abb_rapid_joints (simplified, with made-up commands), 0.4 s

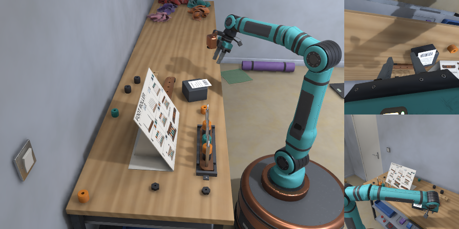R joints 35 -5 102 22 77 -77, 579 -258 1006, 30 23 -93, -62 78 0, 47. Base. Camera 178 1403 1824, 31 -75 -58, -93 -38 0
MoveAbsJ [34.5,-4.7,101.6,21.8,77.1,-76.8], v10, fine, tool0;
g_MoveTo 47.1;
Set_base [0.0,0.0,0.0];

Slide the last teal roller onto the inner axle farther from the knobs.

MoveAbsJ [24.7,-1.4,100.1,26.8,75.1,-79.6], v300, fine, tool0;
g_MoveTo 50.1;
Set_base [0.1,-0.1,0.0];
